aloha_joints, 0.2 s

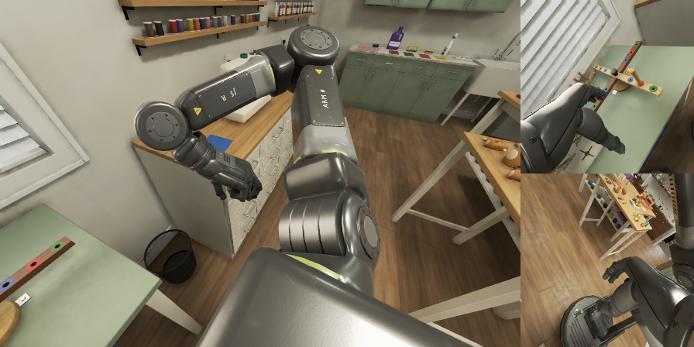R joints 139 59 -127 134 -51 110 33, 222 -304 1042, 0 -1 -100, -83 -56 0, 44, tips 15 17 125, 24 76 126, 6 76 125, -10 40 66, -21 39 60. L joints 45 72 -20 125 80 -82 18, 400 297 1041, -1 0 -100, -91 42 0, 96, tips 15 12 123, 21 -106 124, 4 -106 125, -13 -107 122, -28 -104 102. Torso joints 288. Base. Head -62 43. Camera 51 -73 1383, 31 -65 -69, -89 -46 4
[0.779, 1.253, -0.346, 2.185, 1.404, -1.432, 0.319, 1.00, 0.015, 0.012, 0.123, 0.021, -0.106, 0.124, 0.004, -0.106, 0.125, -0.013, -0.107, 0.122, -0.028, -0.104, 0.102, 2.423, 1.027, -2.216, 2.334, -0.899, 1.926, 0.570, 0.46, 0.015, 0.017, 0.125, 0.024, 0.076, 0.126, 0.006, 0.076, 0.125, -0.010, 0.040, 0.066, -0.021, 0.039, 0.060, 0.288, 0.000, 0.000, 0.000, -1.091, 0.742]

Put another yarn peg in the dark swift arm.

[0.779, 1.252, -0.346, 2.185, 1.403, -1.432, 0.319, 1.00, 0.015, 0.012, 0.123, 0.021, -0.106, 0.124, 0.004, -0.106, 0.125, -0.013, -0.107, 0.122, -0.028, -0.104, 0.102, 2.421, 1.025, -2.216, 2.332, -0.900, 1.926, 0.569, 0.46, 0.015, 0.017, 0.125, 0.024, 0.076, 0.126, 0.006, 0.076, 0.125, -0.010, 0.040, 0.067, -0.021, 0.039, 0.059, 0.288, 0.012, 0.021, -0.121, -1.090, 0.742]
